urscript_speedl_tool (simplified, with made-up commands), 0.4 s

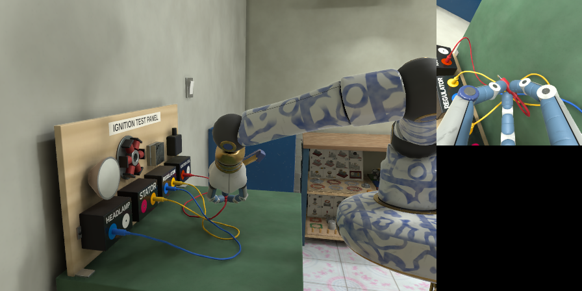R 18 286 817, -3 75 66, 4 66 -75, 8, tips 0 -14 146, 11 3 144, -10 2 144. Base. Camera 378, 0 18 98, 100 0 0

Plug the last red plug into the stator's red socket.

speedl(in_tool([-0.087, 0.007, -0.014, 0.00, -0.49, -0.56]), a=5)
rq_move(255)
set_thumb([0.000, 0.000, 0.000])
set_index([0.000, 0.000, 0.000])
set_middle([0.000, 0.000, 0.000])
set_base([0.000, 0.000, 0.000])
